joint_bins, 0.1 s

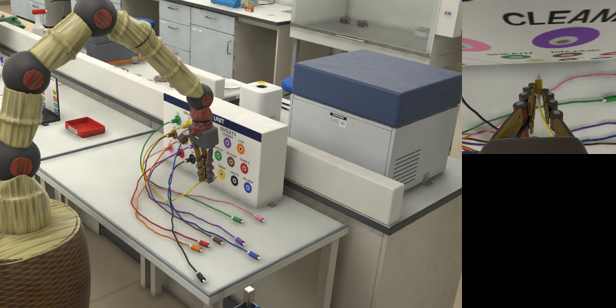R joints 8 13 31 91 1 37 -9, 623 -81 74, 13 -1 -99, 0 -100 1, 12. Torso joints 131. Base. Camera -499 -1369 889, 63 67 -39, 74 -67 4

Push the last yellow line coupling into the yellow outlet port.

128 128 128 128 128 128 128 0 128 128 128 128
